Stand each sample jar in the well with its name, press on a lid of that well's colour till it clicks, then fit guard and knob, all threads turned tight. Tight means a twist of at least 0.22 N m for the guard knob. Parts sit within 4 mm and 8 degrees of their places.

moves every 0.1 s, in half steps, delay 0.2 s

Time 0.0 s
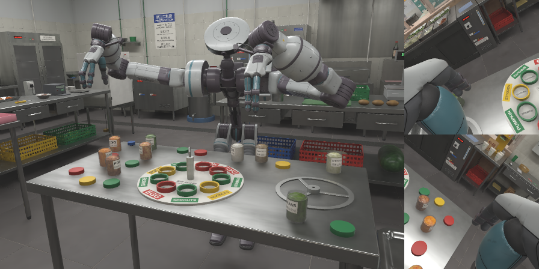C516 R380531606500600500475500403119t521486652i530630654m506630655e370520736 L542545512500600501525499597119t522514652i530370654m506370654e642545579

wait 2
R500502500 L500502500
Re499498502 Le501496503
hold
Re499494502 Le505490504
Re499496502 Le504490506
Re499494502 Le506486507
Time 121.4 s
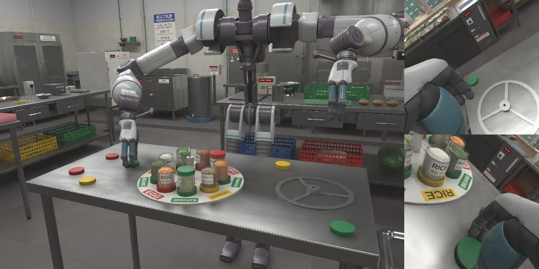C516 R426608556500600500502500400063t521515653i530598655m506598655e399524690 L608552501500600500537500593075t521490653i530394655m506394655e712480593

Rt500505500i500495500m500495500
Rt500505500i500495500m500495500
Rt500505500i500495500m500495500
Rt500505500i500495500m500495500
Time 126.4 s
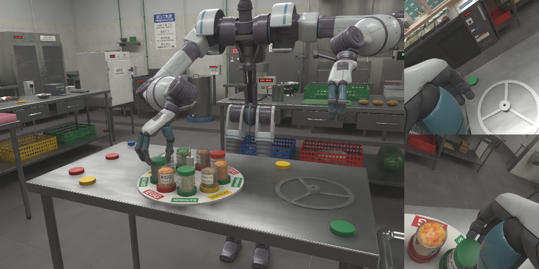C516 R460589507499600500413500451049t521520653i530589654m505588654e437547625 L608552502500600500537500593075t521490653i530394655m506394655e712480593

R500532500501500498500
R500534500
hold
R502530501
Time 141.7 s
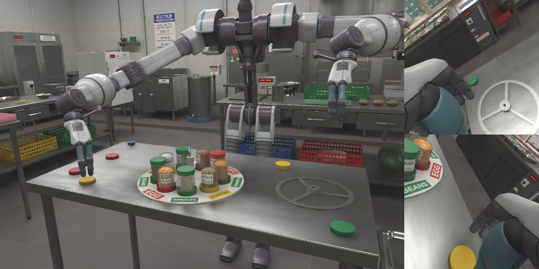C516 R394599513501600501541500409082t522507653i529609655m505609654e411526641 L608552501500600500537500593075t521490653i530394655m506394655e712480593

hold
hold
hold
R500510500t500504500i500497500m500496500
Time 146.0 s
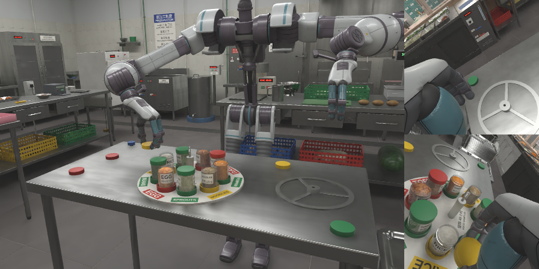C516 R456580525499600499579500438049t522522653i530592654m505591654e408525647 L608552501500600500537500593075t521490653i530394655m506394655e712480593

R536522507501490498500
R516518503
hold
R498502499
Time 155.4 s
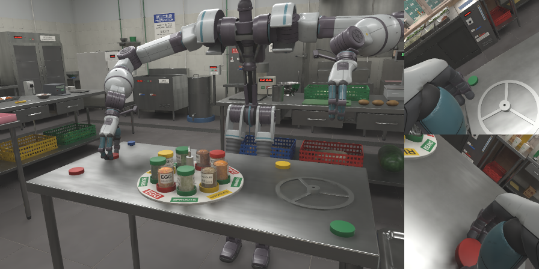C516 R398608581500600500482500402049t521522653i530590654m505591654e395507711 L608552501500600500537500593075t521490653i530394655m506394655e712480593

R514470493
R538460483500502500500
R561458474500504500500
R580462465500506500500
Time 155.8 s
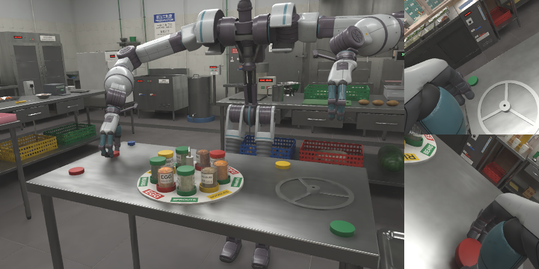C516 R401603579500600500481500402049t521522653i530590654m505591654e394506711 L608552501500600500537500593075t521490653i530394655m506394655e712480593

R590464458500506500500
R597468457500506500500e507538459
R594466458500506500500
R594464458500506500500
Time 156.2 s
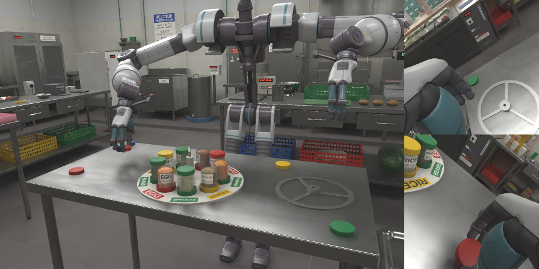C516 R419595571500600500477500403049t521522653i530590654m505591654e395512705 L608552501500600500537500593075t521490653i530394655m506394655e712480593

R596468458503506499500
R596466458502506501500
R594466458500506500500e520550428
R596468458500506500500e522548423
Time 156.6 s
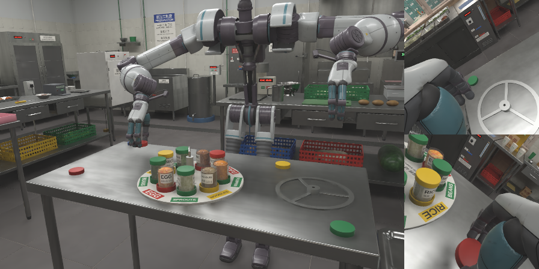C516 R439588563500600500472500404049t521522653i530590654m505591654e398523693 L608552501500600500537500593075t521490653i530394655m506394655e712480593

R595468456500506500500e529548417
R597472457500504500500e535550413
R597480457500504500500e541550409
R601492458500506500500e548554408
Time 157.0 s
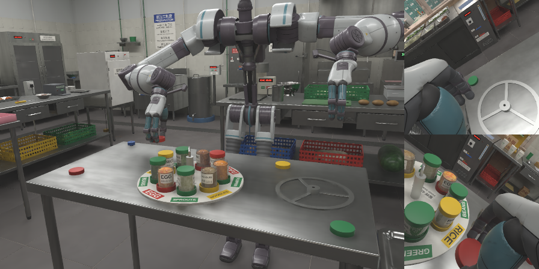C516 R459581553500600500468500405049t521522653i530590654m505591654e404533676 L608551501500600500537500593075t521490653i530394655m506394655e712480593

R600494454500506500500e555550406
R601500456502506501500e562546407
R599502456500506500500e566542411
R593506459500506500500e565538419
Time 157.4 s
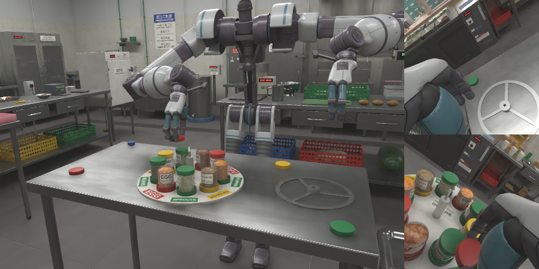C516 R480580544500600500464500407049t521522653i530590654m505591654e416544656 L608552501500600500537500593075t521490653i530394655m506394655e712480593

R583512464500506500500e560532432
R559520475
R533524484
R513520495
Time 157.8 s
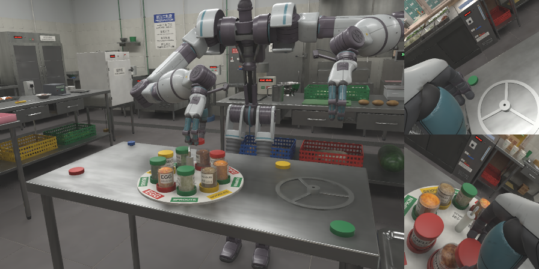C516 R497582537500600500460501408049t521522653i530590654m505591654e428550642 L608552501500600500537500593075t521490653i530394655m506394655e712480593

hold
hold
hold
R504504502
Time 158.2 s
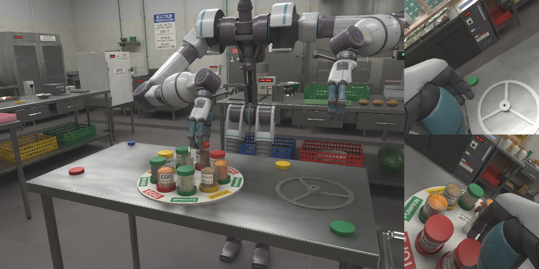C516 R499584536500600500460500408049t521522653i530590654m505591654e430552642 L608552501500600500537500593075t521490653i530394655m506394655e712480593

R506508502
R506512502
R502514501
R502516501
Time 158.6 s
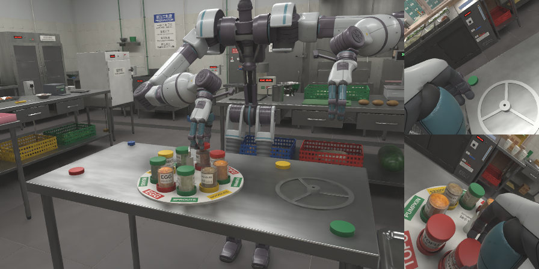C516 R500586536500600500460500408049t521522653i530590654m505591654e430552642 L608552501500600500537500593075t521490653i530394655m506394655e712480593

R500516500
R500514500
R500510500
hold
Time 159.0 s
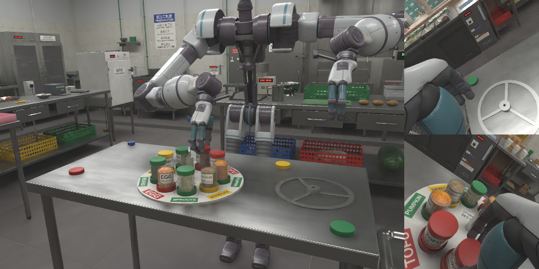C516 R500589536500600500460500408049t521522653i530590654m505591654e431553643 L608552501500600500537500593075t521490653i530394655m506394655e712480593

hold
R502512501
R502520501
R501526503
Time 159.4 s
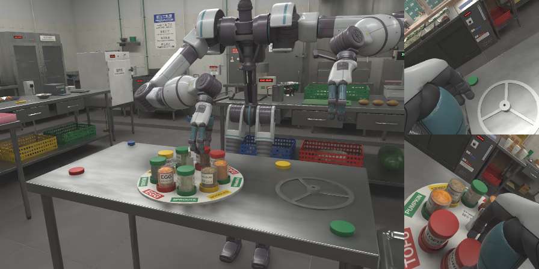C516 R500589536500600500460500408049t521522653i530590654m505591654e431554643 L608552501500600500537500593075t521490653i530394655m506394655e712480593

R499530502
R500532500
R500532500
R499532502
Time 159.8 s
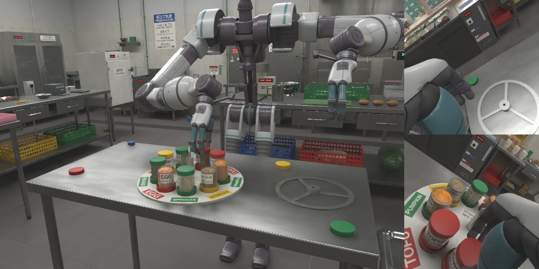C516 R500590536500600499460499408049t520521653i530590654m505591653e431554643 L608552502500600500537500593075t521490653i530394655m506394655e712480593

R499530502
R499518502
R499504502e497496497
R499494502e496492494
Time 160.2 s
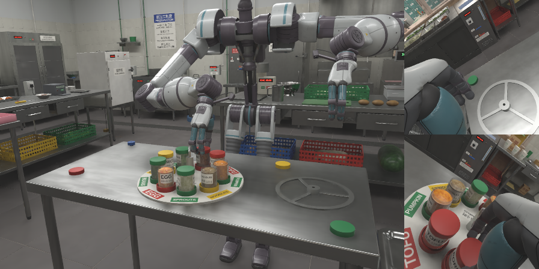C516 R500590536500600499460499408049t520521653i530590654m505591653e431554643 L608552502500600500537500593075t521490653i530394655m506394655e712480593

R499486502e496492494
R501484503
R502486501
hold
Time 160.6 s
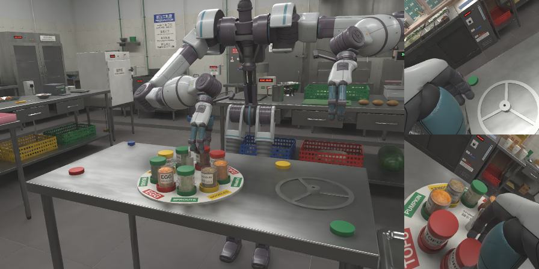C516 R500588536500600500460500408049t520521653i530590654m505591654e430553642 L608552501500600500537500593075t521490653i530394655m506394655e712480593

hold
hold
R501508503t502519497i500488498m501494499
R501516503t501500500i500499500m500499500
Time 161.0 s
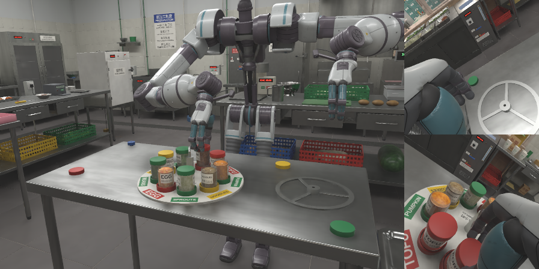C516 R500587536500600500460500408049t520521653i530590654m505591654e430553642 L608552501500600500537500593075t521490653i530394655m506394655e712480593

R501516503t500499500i500501500m500501500
R502510501
R500502500t499500500i500501500m500501500
R500500500m500501500
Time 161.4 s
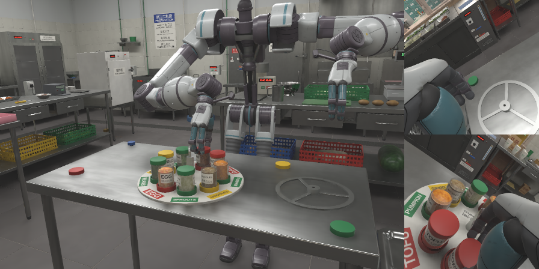C516 R500590536500600500460500408053t521519653i530592654m505592654e431554643 L608552501500600500537500593075t521490653i530394655m506394655e712480593

R500496500t500496500i500505500m500505500
R500490500t501493500i500510500m500509500
R496478500t501491500i500512500m500511500
R491466501500502500500t501491500i500512500m501512500
R473454502e479476498
